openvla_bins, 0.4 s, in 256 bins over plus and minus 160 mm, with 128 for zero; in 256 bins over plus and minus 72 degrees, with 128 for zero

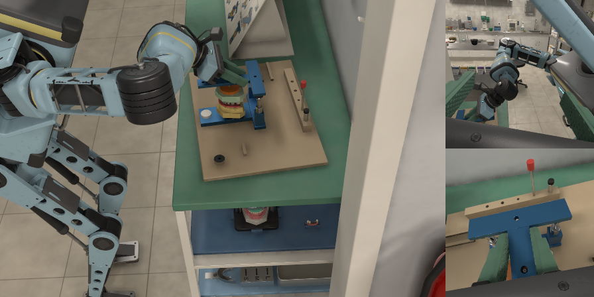R 46 -176 1392, 81 34 47, 12 69 -71, 27. L -146 -582 1369, -11 75 -65, -96 8 26, 110. Camera 990, -6 -71 -70

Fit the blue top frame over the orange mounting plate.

128 132 131 128 128 128 0 128 128 128 128 128 128 255
